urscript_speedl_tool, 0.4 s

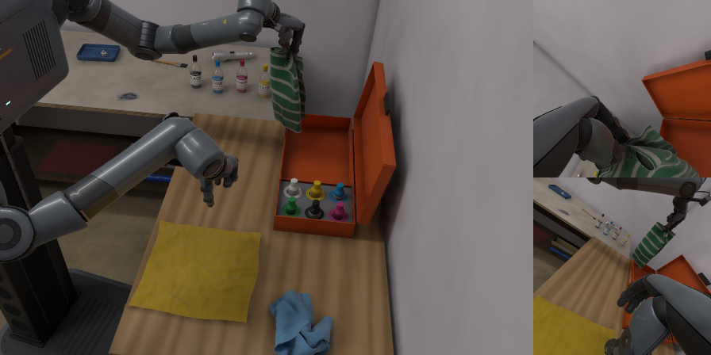R -82 812 841, 0 100 1, 31 -1 95, 52, tips 17 12 123, 27 81 124, 6 81 125, -13 40 66. L 98 702 1288, 11 99 10, -74 15 -66, 0, tips 15 -36 124, 24 -49 124, 6 -48 125, -14 -43 57. Base. Camera 1027, 3 67 74, 100 -4 0

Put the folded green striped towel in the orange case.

speedl(in_tool([0.000, 0.000, 0.000, 0.00, 0.00, 0.00]), a=5) # right
rq_move(116) # right
set_thumb([0.000, 0.000, 0.000]) # right
set_index([0.000, 0.000, 0.000]) # right
set_middle([0.000, 0.000, 0.000]) # right
set_ring([0.000, 0.000, 0.000]) # right
speedl(in_tool([0.020, -0.088, 0.019, -0.09, -0.08, -0.64]), a=5) # left
rq_move(255) # left
set_thumb([0.000, 0.000, 0.000]) # left
set_index([0.000, 0.000, 0.000]) # left
set_middle([0.000, 0.000, 0.000]) # left
set_ring([0.000, 0.000, 0.000]) # left
set_base([0.000, 0.000, 0.000])
